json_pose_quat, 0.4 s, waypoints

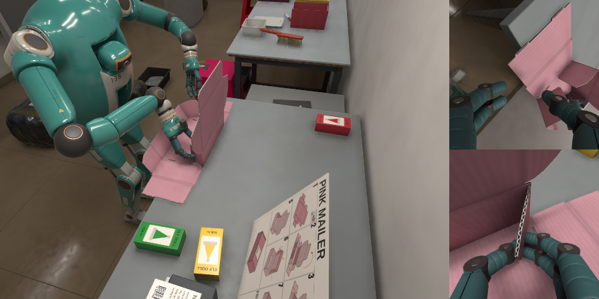R 500 -206 24, 58 -28 -77, -41 -91 2, 0, tips 0 -10 144, 12 6 144, -12 3 144. L 387 141 46, 29 -59 -75, 64 -47 61, 50, tips 0 34 146, 12 -32 146, -12 -33 147. Base. Camera 823 -827 726, -22 68 -70, 96 28 -3
{"right": {"position": [0.500, -0.206, 0.024], "rotation": [0.080, 0.919, -0.195, 0.332], "gripper": 0.000, "thumb": [0.000, -0.010, 0.144], "index": [0.012, 0.006, 0.144], "middle": [-0.012, 0.003, 0.144]}, "left": {"position": [0.387, 0.141, 0.046], "rotation": [0.351, 0.856, 0.379, 0.013], "gripper": 0.050, "thumb": [0.000, 0.034, 0.146], "index": [0.012, -0.032, 0.146], "middle": [-0.012, -0.033, 0.147]}, "base": [0.000, 0.000, 0.000]}

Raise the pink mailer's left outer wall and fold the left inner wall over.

{"right": {"position": [0.501, -0.210, 0.006], "rotation": [0.085, 0.925, -0.192, 0.317], "gripper": 0.001, "thumb": [0.000, 0.013, 0.131], "index": [0.012, -0.011, 0.138], "middle": [-0.012, -0.012, 0.137]}, "left": {"position": [0.418, 0.138, 0.006], "rotation": [0.349, 0.856, 0.381, 0.012], "thumb": [0.000, 0.034, 0.145], "index": [0.012, -0.033, 0.146]}, "base": [0.001, 0.000, 0.000]}
